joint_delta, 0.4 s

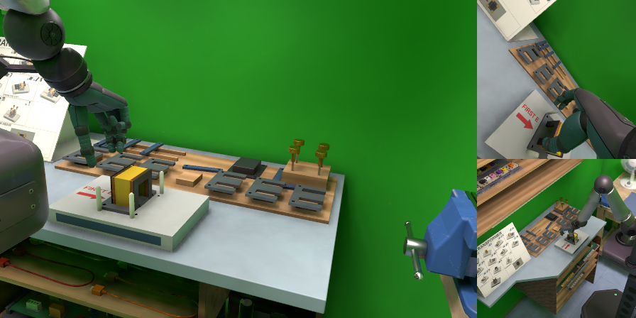R joints -36 34 -17 129 35 -17 -24, 449 91 115, 0 -22 -98, 99 14 -3, 68, tips 15 6 125, 23 90 126, 6 88 125, -10 41 66, -21 39 60. Torso joints 826. Base. Camera -103 -341 361, 89 29 -34, 33 -94 6

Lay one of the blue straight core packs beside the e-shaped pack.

R789531640336347602537494t500504500i500496500m500496500r500500499l500500499 B500500500
